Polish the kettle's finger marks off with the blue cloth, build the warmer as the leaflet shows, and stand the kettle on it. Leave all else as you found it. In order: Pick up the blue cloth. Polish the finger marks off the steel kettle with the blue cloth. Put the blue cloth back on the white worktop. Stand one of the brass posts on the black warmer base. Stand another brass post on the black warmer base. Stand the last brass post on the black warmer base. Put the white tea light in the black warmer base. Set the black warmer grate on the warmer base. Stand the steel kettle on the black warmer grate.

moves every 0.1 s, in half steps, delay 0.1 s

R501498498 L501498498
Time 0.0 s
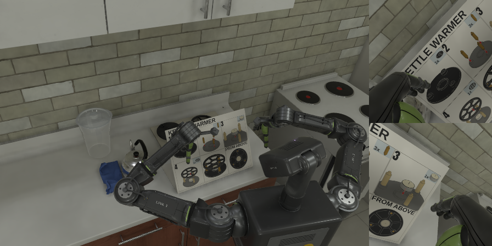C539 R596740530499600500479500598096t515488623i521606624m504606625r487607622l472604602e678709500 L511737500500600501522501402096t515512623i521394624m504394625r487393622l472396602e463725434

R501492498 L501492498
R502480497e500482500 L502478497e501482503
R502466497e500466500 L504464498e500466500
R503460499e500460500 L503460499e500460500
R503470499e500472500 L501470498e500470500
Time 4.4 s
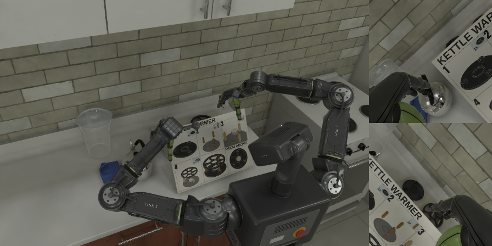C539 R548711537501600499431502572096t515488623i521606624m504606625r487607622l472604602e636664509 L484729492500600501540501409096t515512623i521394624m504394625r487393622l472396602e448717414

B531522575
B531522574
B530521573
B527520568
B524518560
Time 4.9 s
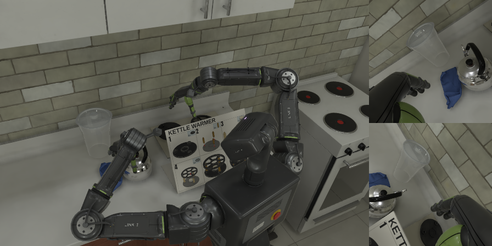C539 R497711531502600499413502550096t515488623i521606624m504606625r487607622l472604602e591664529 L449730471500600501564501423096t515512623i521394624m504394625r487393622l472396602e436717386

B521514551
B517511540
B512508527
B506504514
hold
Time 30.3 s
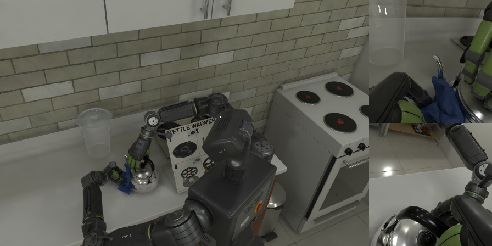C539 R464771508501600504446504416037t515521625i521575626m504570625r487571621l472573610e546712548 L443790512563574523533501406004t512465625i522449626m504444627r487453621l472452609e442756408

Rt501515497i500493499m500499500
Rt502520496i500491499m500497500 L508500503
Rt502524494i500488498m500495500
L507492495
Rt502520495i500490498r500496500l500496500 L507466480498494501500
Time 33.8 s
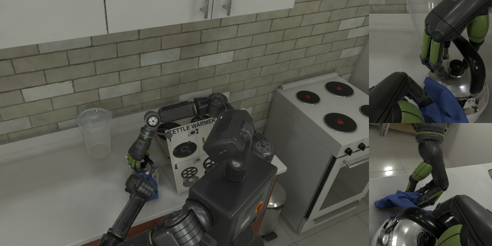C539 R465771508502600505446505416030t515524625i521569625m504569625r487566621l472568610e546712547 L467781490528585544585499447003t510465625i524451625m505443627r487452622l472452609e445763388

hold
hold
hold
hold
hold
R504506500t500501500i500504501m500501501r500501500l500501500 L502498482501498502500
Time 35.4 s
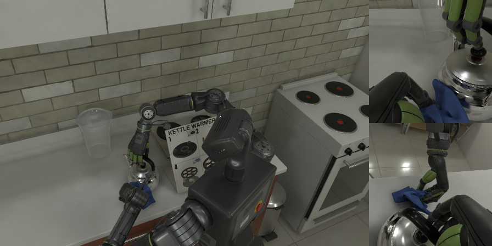C539 R466762510509598516458518411024t515528625i521567625m504567625r487567621l472571609e542704544 L461788483527585544585500448004t510466625i523450625m504443627r487452622l472452609e446761376

R504500500t500504500i500495500m500495500r500495500l500495500
Rt500504500i500495500m500495500r500495500l500495500
Rt500505500i500495500m500495500r500495500l500495500
R502500499t500505500i500495500m500495500r500495500l500495500
Rt500505500i500495500m500495500r500495500l500495500
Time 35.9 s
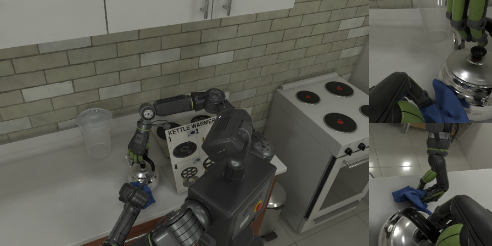C539 R467762510509598516458518411010t515534625i521560625m504559625r487559622l472563609e542704544 L461788483527585544585500448004t510466625i523450625m503443627r487452622l472452609e446761376

Rt499505500i500495500m500495500r500495500l500495500
R504500499500502500500t499500500i500495500m500495500r500495500l500495500
R501500497500522500500t500502500i500498500m500499500r500494500l500493500
R501498497500542500500t501512496i499494498m500499499r500496500
R500498500501550502500t503524490i499490495m500497497e517476504
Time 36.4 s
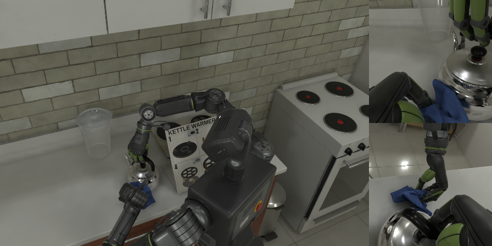C539 R466763510511598515449518416003t515536625i521555626m504553625r487551622l472555609e544703545 L461788483527585544585500448004t510466625i523450625m503443627r487452622l472452609e446761376

R500498500503550501500t503529486i499486493m500494496l501497499
R499496498500550500500t502524488l501497499
R499496496500552500500t501521491i499485494l501496499
R499496498501552502500t501520491e505460490
R499496498501552502500m501499500
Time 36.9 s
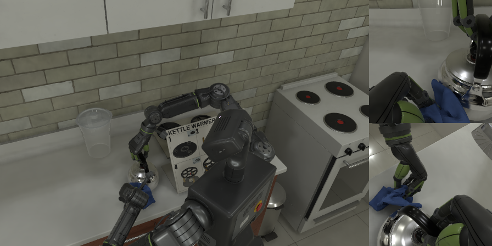C539 R466763509516598509415519450000t516543623i522554625m504549622r487550622l472555610e547694544 L461788483527585544585500448004t510466625i523450625m503443627r487452622l472452609e446761376

R499496498501552502500l502495498
R497496497502552499500
R497496497502552499500
R497496499501550502500e486460471
R497494499501552502500t499520491l501496499
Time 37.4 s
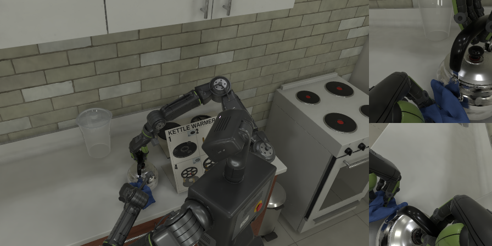C539 R465763509519598501402519495000t517543623i522554625m505549622r487550622l473554610e545683538 L461788483527585544585500448004t510466625i523450625m503443627r487452622l472452609e446761376

R497494499500552500500
R497496499500552500500
R497496499503552501500
R497496499503552501500e477502485
R497496499500552500500l502495498e479522502
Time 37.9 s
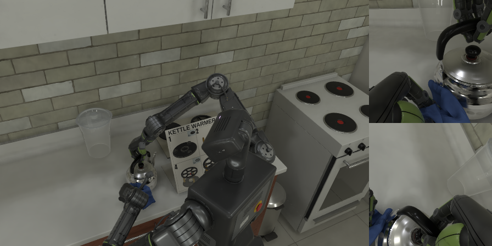C539 R463763508517598493411518542000t517543623i522554625m505549622r487550622l472554610e540678531 L461788483527585544585500448004t510466625i523450625m503443627r487452622l472452609e446761376

R498496501500550500500e478530504
R498496501503548501500t499515494i498489496l502496499e477530501
R500498500503530501500t499505498i499496499l500499500
R502496499t500499500i500501500m500501500r500501500l500501500
R503496501504500505500t500497500i501502500m500504500r500504500l501501499e499504503
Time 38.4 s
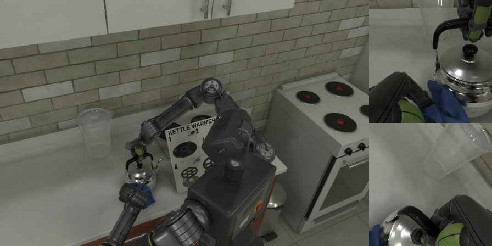C539 R462763508513599488433517572000t516542623i521555625m505549622r487550622l472554610e536683532 L460788483527585544585500448004t510466625i523450625m503443627r487452622l472452609e446761376

R503496501508500510500t500496500i501504500m500506501r500506500l502502499e500508504
R501496504511500511500t499483500i500514499m500513501r500519500l500517500
R501498504510500509500t498480500i499516499m500514502l500516500e496508501
R501498502507500506500t499486501i499511500m499515502r500512500l500510500
Rt499496501i499503501r500505500l499505499
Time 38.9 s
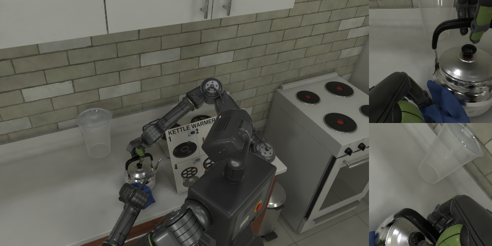C539 R461762509505600496432507573028t515524624i521570625m505563624r487568622l473570610e536684533 L461788483527585544585500448004t510466625i523450625m503443627r487452622l472452609e446761376

hold
R504498499
hold
hold
L503498501
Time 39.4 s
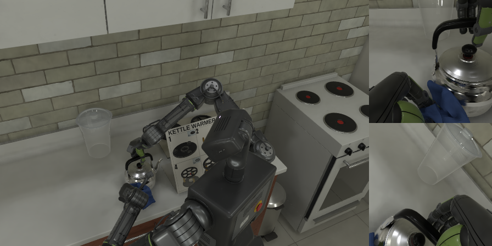C539 R461762509505600496432506573032t515523625i521571626m504570625r487571622l472573609e536684533 L461788483527585544585500448004t510466625i523450625m503443627r487452622l472452609e446761376

R502498499 L503498503
hold
hold
hold
R505506496501504502500 L500500506
R505516491501506502500 L498502512502502499500
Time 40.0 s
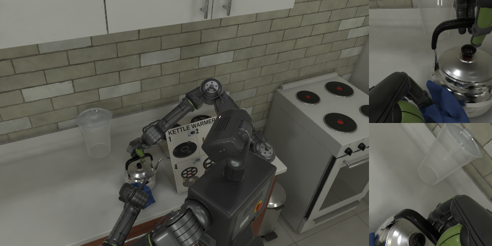C539 R461763508504600496433505574032t515523625i521571626m504570625r487571622l472573609e536684532 L460788484527585544585500448004t510466625i523450625m503443627r487452622l472452609e446761377

R503526492 L496504512502504499500
R503536497e488534509 L494504513503504501500
R504544500e489550515 L495504515501504502500
R505544502e489544511 L497504514
R504528500 L500502506500502500500
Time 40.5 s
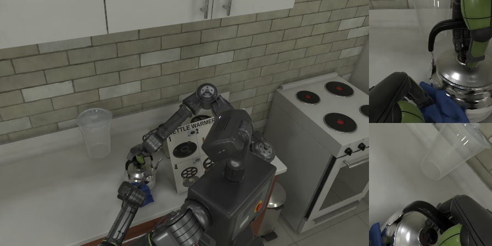C539 R461771508503600497434504575030t515523625i521568625m504569624r487571622l472573609e533692534 L458790488528585544584501445004t510466625i522451625m503443627r487452622l472452609e446762379

R507524497i501503501m500503502 Lt507478493i498509496m501509496
L501498504t507476492i497511496m501510496
Ri501504501m500504502 Lt506480494i498509497m501509496
R507524497496500495500
Ri501506502m500505503 L501500502
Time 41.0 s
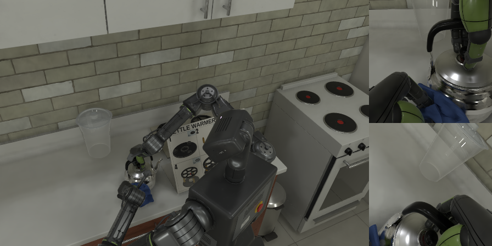C539 R460772508502600498434502575030t515523625i521568624m504568624r487571622l472573609e533692534 L459790488529585544583501444004t510466625i522451625m503443627r487452622l472452609e446762379

Rm500506503 Lt507477493i498510496m501510496
Ri501507502 Lt507474491i498512495m501510495
Rm500507504
Ri501507502 Lt507479494i498509497m501509496
Ri501508502 Lt507475492i497510496m501510496
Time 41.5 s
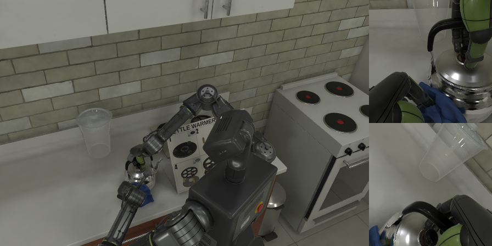C539 R461771508501600498434502575031t515523625i521568625m504569624r487571622l472573609e533692534 L459790487529585544583501444003t510466625i523452625m504444627r487452622l472452609e446762379

Rm500508504 Lt507472490i497511495m501511495
Ri501508501 Lt508470489i497514494
Ri501509501 Lt508468487i496515493m501513494
Lt508465485i495516493
Rm500509504 Li494514493m500513493
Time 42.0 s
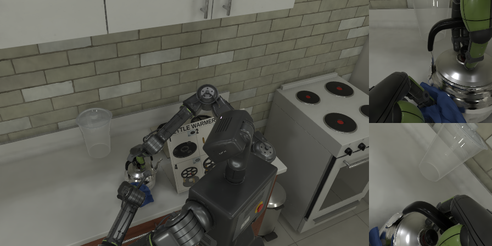C539 R460772508502600499434502575035t515523625i522577626m504568624r487571622l472573609e532692534 L459790487529585544583500444002t510465625i524452625m505443628r487452622l472452609e446762379

Ri500497500
Ri499494499m500511505 Lt508467486m500513494
hold
Ri499494499m500512506 Lt508473490i498514494m501512495
Ri500493499m500513506 L503498503500498500500t507481495i499509497m501510496
Ri500493499m500514506 L509498505500496500500t507480494i499510496
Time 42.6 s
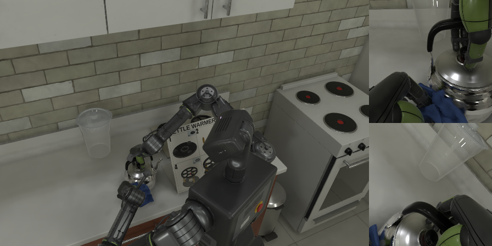C539 R460772508502600498434502575034t515523625i521574626m504568624r487571622l472573609e532692534 L459790488529585544583501445003t509465625i522450625m503443628r487452622l472452609e446762379

L499498509499496498500t507477492i498511495m501511495
Ri500494499m500515506 L463500515t508472491i498512495m501511495
Ri500494499m500516506 L452500521t509469488i498513494m501512494
L506500510t509468488
Ri499496499m499516506 L544498498501504502500t509470489
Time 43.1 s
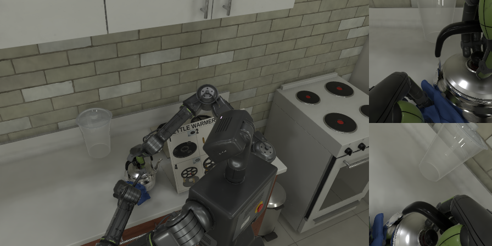C539 R460771508502600499434502575032t515523625i521570625m504568624r487571622l472573609e533692534 L453790490528585544585499447003t508466625i520451625m504444628r487452622l472452609e445762381

Rm500517506 L503498501504512499500t509468487i499516493m500513494
Rm500518506 L444498522505520496500t510465485i499517492m500514493
Ri500501501 L423500550505522496500
Ri501503501 L446500554505522496500t509468487i498515493m501513494
Ri501504501 L507498512507522495500t509469488m502512494
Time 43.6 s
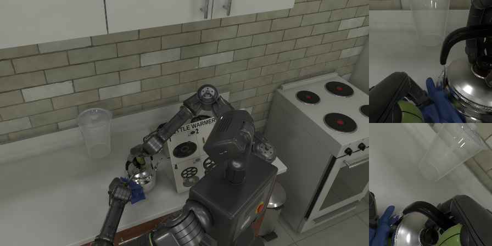C539 R461771508502600499434502575031t515523625i520567625m504571625r487571622l472573609e533692534 L446790495537583542576500435003t509465625i521451625m503444627r487452622l472452609e442757383

Ri501505501 L538498481507522495500t509466486i498516492m502513494
Ri500506501 L508500503506524493500t509465485i497517492
Ri500502500 L464502546504524494500
Ri499500500 L454500580505524496500
Ri500499500m501513505 L475500572504524494500
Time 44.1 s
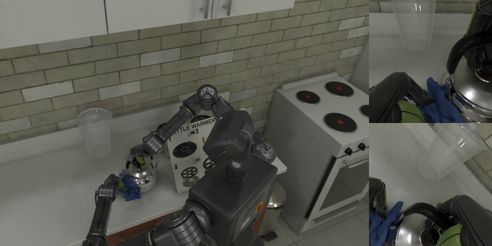C539 R461771508502600499434502575034t515523625i521572625m504573625r487571622l472573609e533692534 L443790500549579537561500420003t510465625i523451625m504444627r487453621l472452609e439754389

L505500507502524495500
L520500464502524495500
L507500502502524495500
Rm500516506 L492502561502524495500
L494502595502524495500m501513494
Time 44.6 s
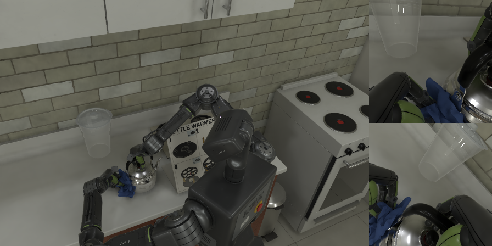C539 R461771508502600499435502576034t515523625i521571626m504572625r487571622l472573609e533692534 L441790505559576528542500409003t511465625i523451625m504444627r487453621l472452609e440755400

L499502574502520495500
L498502501
Rm500515505 L499500455
L510500498500500500500t507466486i496516492
L514498552t507465485i496517492
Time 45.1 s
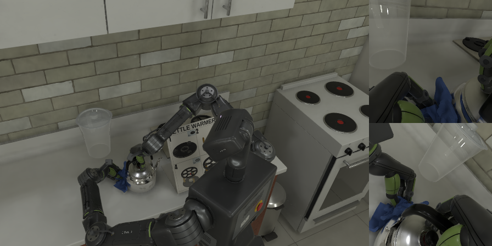C539 R461771508502600499434502575033t515523625i521571626m504571625r487571622l472573609e533692534 L440790511564574522532501405003t511465625i523451625m504444627r487453621l472452609e442756408

Rm500514505 L511500549
hold
Rm500514505
hold
hold
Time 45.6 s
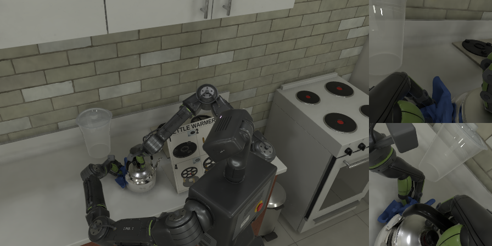C539 R460771508502600499434502575033t515523625i521571626m504571625r487571622l472573609e532692534 L441790519564573522532500405003t511465625i522450626m504444627r487453621l472452609e443755414

Rm500515505
hold
hold
hold
hold
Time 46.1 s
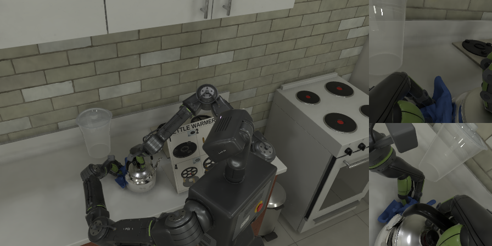C539 R461771508502600499434502575033t515523625i521571626m504571625r487571622l472573609e532692534 L441790518564573522532501405003t511465625i522450626m504444627r487453621l472452609e443755414

hold
L504482499
L505452490498502501500
L503446469
L502470439
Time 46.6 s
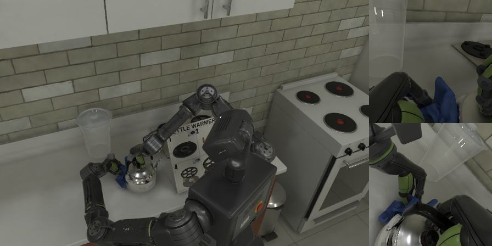C539 R460771508502600499434502575033t515523625i521571626m504571625r487571622l472573609e532692534 L441784517564574521531501405003t510465625i522450626m504444627r487453621l472452609e440753410

L510492460499502498500
L514500525
L508500538497498499500
L503504481496490501500
Rm501514506 L512504431497482503500
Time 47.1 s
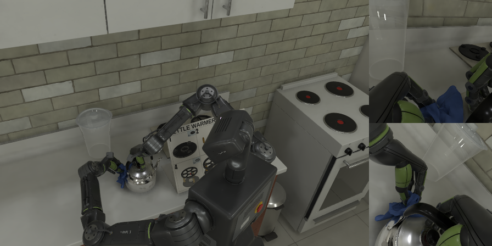C539 R460771508502600499434502575033t515523625i521571626m504571625r487571622l472573609e532692534 L441781513563574522533500406003t510465625i522450626m504444627r487453621l472452609e439752405

Rm500515506 L530502413498478505500
L528500452498478505500
L510502524497478503500
L498502537495478504500
L511504485495480504500
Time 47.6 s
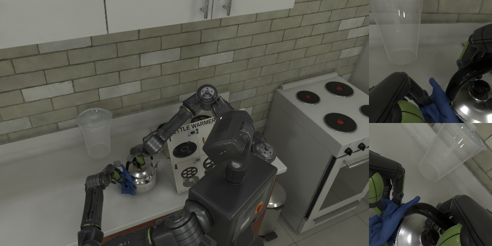C539 R461771508502600499434502575034t515523625i521571626m504572626r487571622l472573609e533692534 L443781504554578533552500415003t510465625i522450625m504444628r487452621l472452609e438752392

L539506442496478506500
L570504438496478506500
L550500469495478504500
L491502516494478502500
Rm501513504 L479504528493478503500
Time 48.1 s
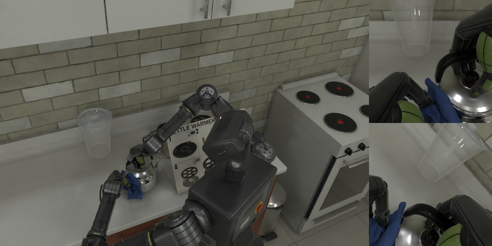C539 R461771508502600499434502575034t515523625i521571626m504573626r487571622l472573609e533692534 L450781493542581540569500428002t509465625i522451625m504443628r487452622l472452609e440753382

Rm501511504 L525506497493478505500
L564504472493478505500
Rm500513505 L585502471494478502500
L551500487496482501500
L478502504
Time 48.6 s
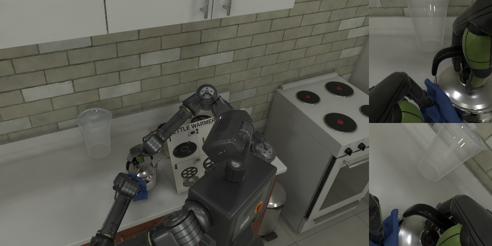C539 R461771508502600499434502575034t515523625i521571626m504572625r487571622l472573609e533692534 L460781490531584544582500443002t508464625i522451625m504443628r487452622l472452609e443759384

L468502511498496501500
L521502505498498501500t509468487i498516493m500514493
L551500499t509470488i498515493
L535500501t510468487i498516493
Lt511465485i500518492
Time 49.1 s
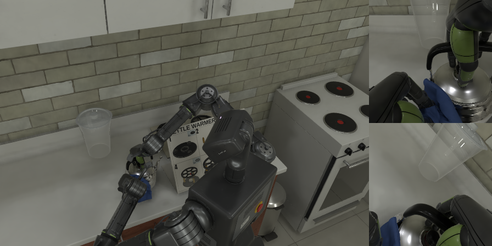C539 R461771508502600499434502575033t515523625i521571626m504572625r487571622l472573609e532692534 L462781490528585544584500446003t507465625i519451625m503443628r487452622l472452609e443760386

Lt510472490i500513494m502512494
Rm500511505 Lt510470489i498513494m502513494
Lt510468487i498515493
Lt510466486i496515493m500514493
Lt508473490i495510495m500512494
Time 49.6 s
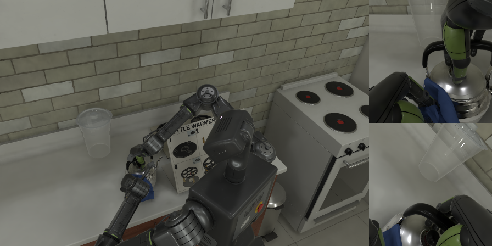C539 R461771508502600499434502575033t515523625i521571626m504572625r487571622l472573609e532692534 L462781490528585544584500446002t509464625i525453625m505443628r487452622l472452609e443760386

Lt509472490i495511495m500513494
Lt509469488i496513494
Lt510468487i497515493m501514493
Rm500511506 Lt511472490i502514494m502513494
Lt510480494i502510496m502510495
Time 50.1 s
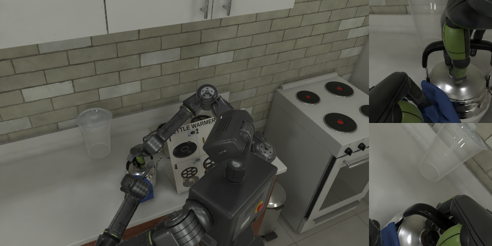C539 R461771508502600499434502575033t515523625i521571626m504571625r487571622l472573609e532692534 L462781490528585544584500446003t506465625i519451625m502443628r487452622l472452609e443760386

Rm500510506 Lt509477493i499510496m502511495
Rm500511505 Lt509480494i499509496m501510495
Lt509477493i499510496m501511495
Lt509478493
Rm500511504 Lt509479494i499508497m501510496
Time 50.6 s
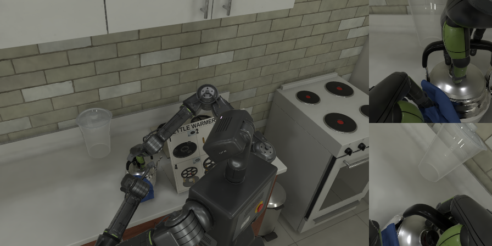C539 R461771508502600499434502575033t515523625i521571626m504571626r487571622l472573609e532692534 L462781490528585544584500446003t507466625i521452625m503443628r487452622l472452609e443760386

Lt509478493i499509496m501510495
R507520497t500496500i500504500m500516504r500504500l500504500 L502500495t509474491i498511495m501512494
R504506499m500516504 L502500478500498500500t509471489i498513494
R503496501494496496500m500516503 L492510469500500500500t509477493i498510496m501511495
R504494505492482497500m500515502 L470534478502508499500t509480494i501509496m501510495
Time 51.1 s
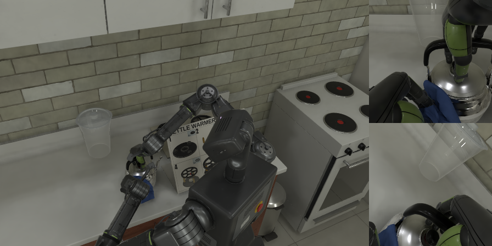C539 R461771508503600498434504575041t515520625i521574626m504578628r487575622l472577609e533692534 L462782487528585544585500447003t506465625i517451625m503443628r487452622l472452609e444760381

R507488506492476497500m500504500 L461544488504512499500
R508474503495486498500m500491498 L479524495t510477493i500510496m501511495
R506464500494496496500t500506500i500494500m500492497r500495500l500494500 L497504499
R507460497489500487500t500505500m500490497 L504496499500500500500t509479494i500508497m500510496
R507466497484500482500t500505500i500494500m500492498r500495500l500494500 L502498499
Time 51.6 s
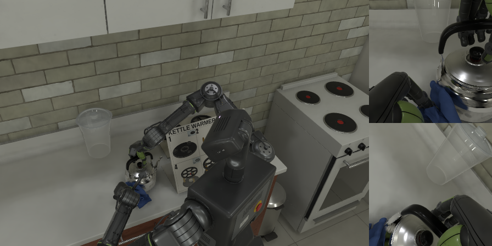C539 R462765508508599492426511566039t515522625i521572626m504579626r487573622l472574609e538690537 L456788485531584544581500442003t507466625i520452625m504444628r487452622l472452609e444758374

R504480499489500489500t500504500i500494500r500495500l500495500
Rt500504500i500494500m500495500r500495500l500495500
Rt500504500i500494500m500495500r500495500l500495500
R504500500t500505500i500494500m500495500r500495500l500495500
Rt500505500i500494500m500495500r500495500l500495500
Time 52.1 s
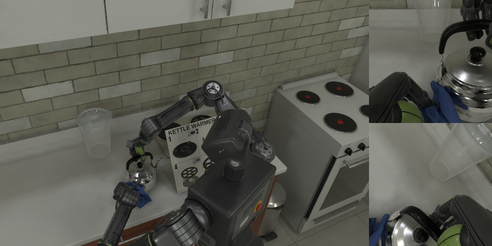C539 R462762508515598486427520565023t515528625i521563626m504570625r487565622l472566609e538690537 L456788485532584544581500442003t508466625i522452625m503444628r487452622l472452609e444758374

Rt500505500i500498500m500495500r500495500l500495500
R502500499t500505500m500495500r500494500l500495500
Rt500505500m500495500r500494500l500495500
Rt500505500m500495500r500494500l500495500
R504500500500508500500t500505500m500495500r500494500l500495500e495494493
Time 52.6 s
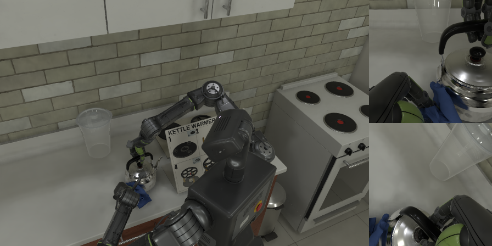C539 R462762508515598486427520565011t515536625i521560626m504562625r487556622l472558609e538690537 L456788485532584544581500442003t508466625i522452625m503444628r487452622l472452609e444758374

R503500501500530500500t500505500m500495500l500496500e485490484
R500498500502548499500t500505500m500495500l500501500
R500498500502552499500t500501500m500495500l500501500
R500498500502554499500t500500499m500495500
R503498501501554497500t500505498i500497499m500499499
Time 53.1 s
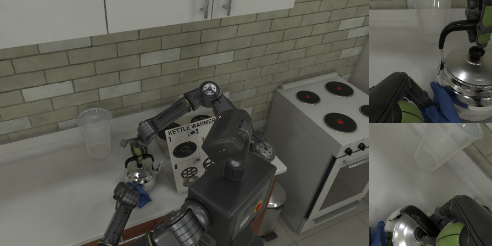C539 R461762508510598482454520587003t515539625i521560626m504554626r487551622l472557610e532688532 L456788485532584544581500442003t508466625i522452625m503444628r487452622l472452609e444758374

R503498501501554497500t501517494i500491497m500498498l501498499e472498472
R501498502502554499500t503526489i499487495m500496497
R500496500502554499500t503526487i499486494m500495497l501497499
R502496499500552500500t502523489l500498499
R503496501500552500500
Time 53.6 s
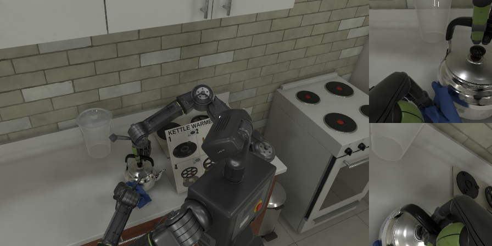C539 R461763508501598480504520598000t516547622i521557624m504550623r487551622l472557609e525689525 L456788485532584544581500442003t508466625i522452625m503444628r487452622l472452609e445758374

R503496503501554497500t502521490l501497499e477508475
R501496502501554497500
R501496502502552499500e479532489
R503498501502554499500e480548499
R503498503502554499500e483552500
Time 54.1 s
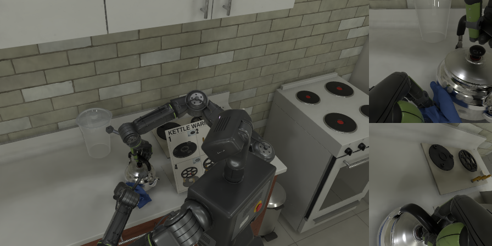C539 R460763509493598483551518584000t516547622i521557624m504550623r487551622l473558609e520696522 L456788485532584544581500442003t508466625i522452625m503444628r487452622l472452609e444758374

R503496503502552499500e484550498
R503498503499552498500e485548495
R503498503501546497500t500512494i499491497m500499499l500498500
R505496502501524497500t500502499i500498500m500499500l500499500
R504496500503506497500t500498500i500502500m500502500r500502500l500502500
